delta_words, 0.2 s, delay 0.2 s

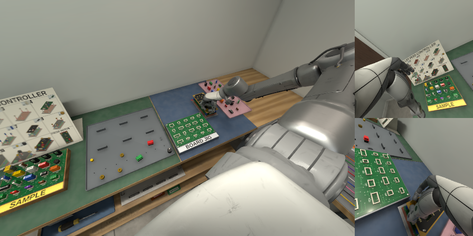R 187 576 576, -1 100 -1, -87 0 49, 5, tips 17 36 122, 20 65 124, 7 49 68, -11 46 61. L -600 218 109, 0 100 0, 63 0 -77, 104, tips 9 10 133, 25 -112 135, 6 -113 135, -11 -113 131. Base. Head -39 48. Camera 635, 0 75 66, 100 0 0

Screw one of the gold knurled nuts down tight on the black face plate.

R left 2 away 1 cw 38 close 5t501510496i501490495m500500500r500500500 L away 1 tipaway 0 B500500500 E501500
